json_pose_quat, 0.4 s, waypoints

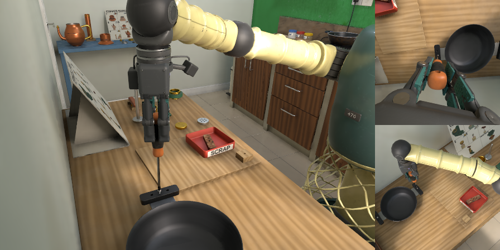R 939 77 252, 0 -1 -100, 36 93 -1, 31. Base. Camera 1088 576 531, -36 -81 -46, -92 40 0
{"arm": {"position": [0.939, 0.077, 0.252], "rotation": [0.002, 0.184, 0.983, -0.005], "gripper": 0.031}, "base": [0.000, 0.000, 0.000]}

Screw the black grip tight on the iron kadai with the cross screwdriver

{"arm": {"position": [0.941, 0.078, 0.248], "rotation": [0.003, 0.513, 0.858, -0.009], "gripper": 0.021}}
